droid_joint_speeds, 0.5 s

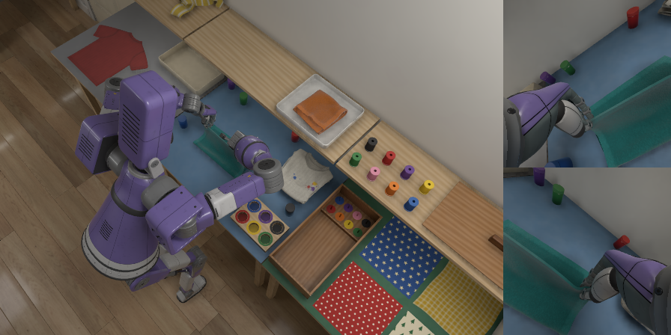R joints 112 16 -120 92 58 -56 89, 500 -4 792, -25 -2 -97, 97 6 -25, 0, tips 15 38 126, 21 51 126, 4 50 126, -13 47 122. L joints 81 56 -79 105 46 -64 60, 489 234 799, -24 -1 -97, -97 -7 24, 0, tips 14 -44 122, 22 -56 125, 4 -53 123, -12 -51 122. Torso joints 431. Base. Camera -102 -640 2353, 33 33 -88, 72 -70 1

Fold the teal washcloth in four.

[-0.09, -0.08, 0.03, -0.32, 0.20, 0.09, -0.29, 1.00, 0.000, 0.000, 0.000, 0.000, 0.000, 0.000, 0.000, 0.000, 0.000, 0.000, 0.000, 0.000, 0.01, -0.17, 0.00, -0.35, 0.12, 0.06, -0.19, 1.00, 0.000, 0.000, 0.000, 0.000, 0.000, 0.000, 0.000, 0.000, 0.000, 0.000, 0.000, 0.000, 0.000, 0.000, 0.000, 0.000]
